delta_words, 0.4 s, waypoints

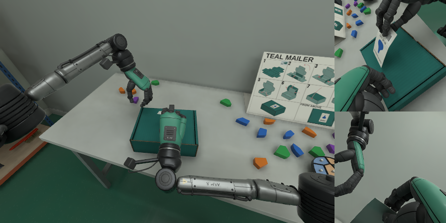R 2 346 354, 10 42 90, 5 -91 42, 0, tips 15 41 124, 24 52 125, 6 51 125, -10 43 56, -22 41 51. L -130 366 448, -27 96 -4, -95 -26 19, 31, tips 15 -24 124, 21 -69 125, 4 -70 125, -13 -70 122, -27 -72 109. Base. Head 8 36. Camera 519, -1 69 73, 100 2 0

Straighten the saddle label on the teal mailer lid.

R right 5 down 36 away 2 tipnear 2 ccw 2t500512495i498495498m500494496r500500500l501499501 L right 0 close 1t500500500i500501500l500499500 B500500500 E500500
